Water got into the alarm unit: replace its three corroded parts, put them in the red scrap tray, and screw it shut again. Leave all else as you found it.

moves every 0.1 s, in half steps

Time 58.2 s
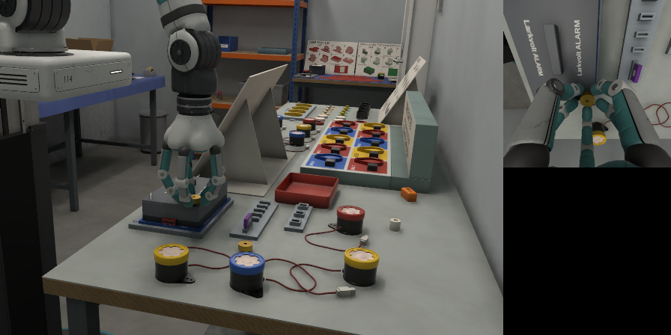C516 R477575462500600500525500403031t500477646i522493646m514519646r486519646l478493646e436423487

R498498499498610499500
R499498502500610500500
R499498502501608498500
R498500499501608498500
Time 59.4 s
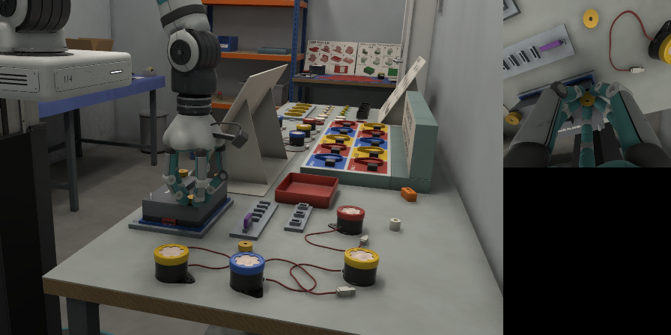C516 R477575462500600499401500488021t500481647i518494646m511515647r489515646l482494646e436423487

R498498499500400500500t500510494i486505492m491488491r508489492l513504492
R497498501500392500500i487504492
R497496501500392500500m493489493l511505493
R497496501500392500500i488502493l511506493
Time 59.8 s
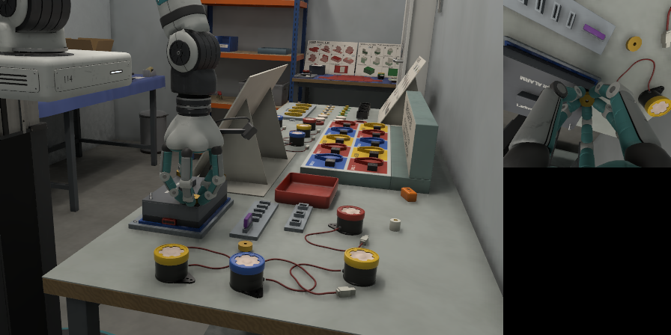C516 R477575462500600499438500422019t500482646i517495645m510515646r489514645l483494645e436423487

R500496500500392500500
R500496500499392502500m494489493
R497496501499392502500
R497498501500390500500
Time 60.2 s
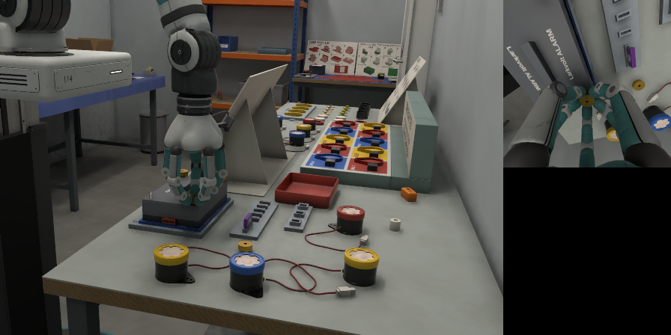C516 R477575462500600499512499401019t500482646i517495645m510514646r490514645l483494645e436422487

R498498499502392501500
R498498499502392501500
R497496501500392500500
R497496501500392500500
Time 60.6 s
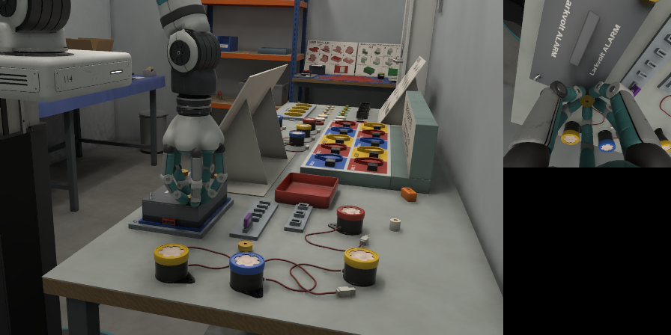C516 R477575462500600500580500439019t500482646i517494645m510514645r490514645l483495645e436423486

R499496502500392500500
R500498500500392500500
R497496501500392500500
R497496501500392500500
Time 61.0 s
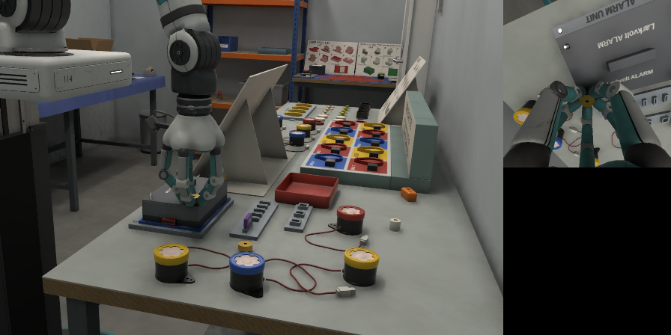C516 R477575462500600500599500514019t500482646i517494645m510514645r490514645l483495645e436423486

R497496501500392500500
R498498499499392502500
R498498499497392501500
R497496501500392500500i487502494l511506494
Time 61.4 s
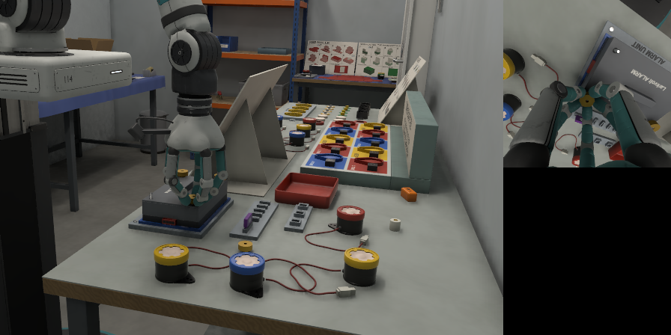C516 R477575462500600499559501581019t500482646i517494645m510514645r490514645l483495645e436423487

R497496501500392500500
R498496499500392500500
R498496499500390500500
R497496501500392500500
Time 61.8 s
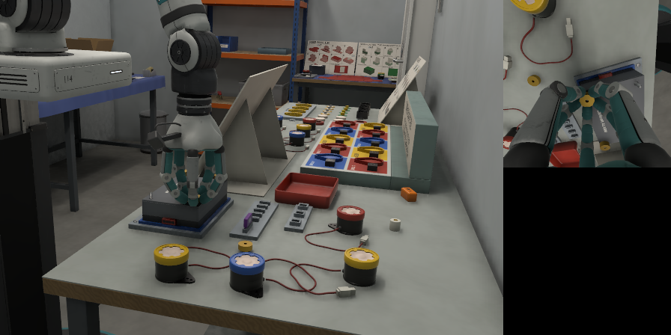C516 R477575462500600500484500599019t500482646i517494646m510514645r490515645l483495645e436423487

R497496501500392500500
R497496501500406500500t500505497i492501496m496493496r504494496l507503496
R498498499500444500500t500501499i499500499m499499499r501499499l501501499
R498498499500478500500t500499500i501500500m500501500r500501500l499500500
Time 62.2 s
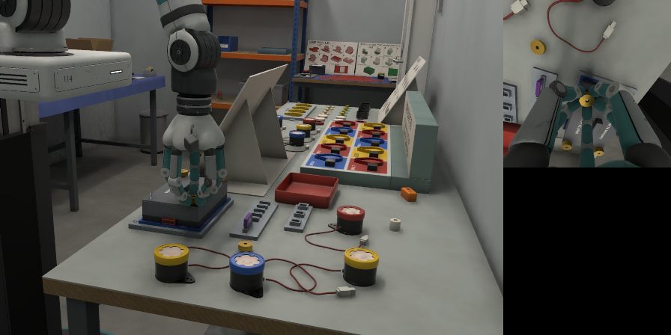C516 R477575462500600500435500576021t500481646i518494646m510515646r489515646l482494646e436423487

Rm500501500r500501500
R499496502t500499500m501500500r500501500l499500500
Ri501499500m501500500r500501500
Rt500498500i502499500m501501500r499501500l498500500
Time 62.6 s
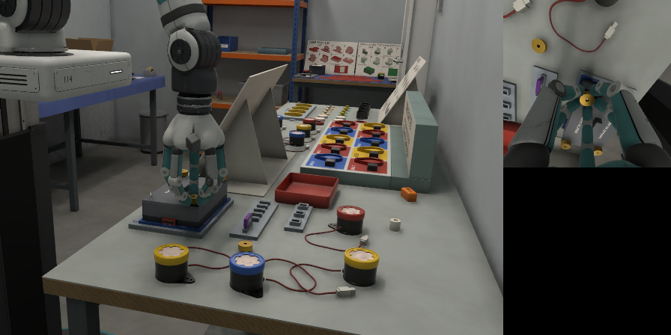C516 R477575462500600500434500575024t500480646i520493646m511516646r489517646l481494646e436422487

R498498499500516500500l499500500
R498498499500558500500t500499500
R497498501500594500500t500499500m501501500r499501500l499499500
R497500501500608500500i501500500m501502500r499501500l498499500
